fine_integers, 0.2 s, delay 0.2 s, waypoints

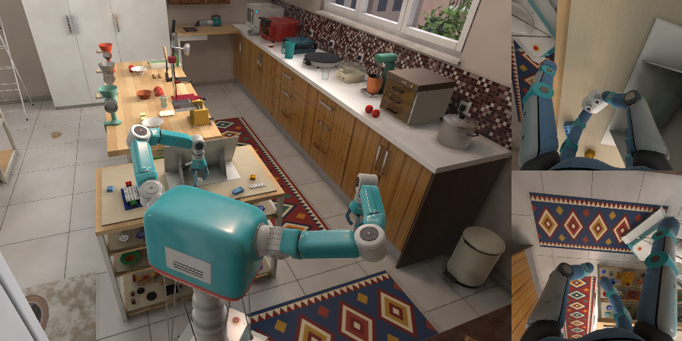R 360 -513 229, 1 0 -100, -7 100 0, 18, tips 0 -16 123, 95 0 110, 0 16 123, -96 0 108. L 472 317 132, 1 1 -100, -24 97 1, 25, tips 0 19 122, 75 0 122, 0 -20 122, -76 0 122. Base. Camera -795 -519 1202, 77 31 -56, 40 -92 4
35960,-51336,22916,-1112,31317,36,1837,0,-1551,12341,9478,0,10988,0,1627,12333,-9601,0,10834,47201,31717,13170,-3759,31072,189,2513,0,1862,12229,7519,0,12211,0,-1991,12235,-7557,0,12160,0,0,0

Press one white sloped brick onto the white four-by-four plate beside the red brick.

36019,-51341,22903,-1119,31286,14,1983,0,-1615,12281,9714,0,10756,0,1568,12270,-9584,0,10859,41852,40110,14053,-7184,30509,186,1017,0,-399,10863,7483,0,12226,0,1167,10071,-7566,0,12153,-92,0,-2
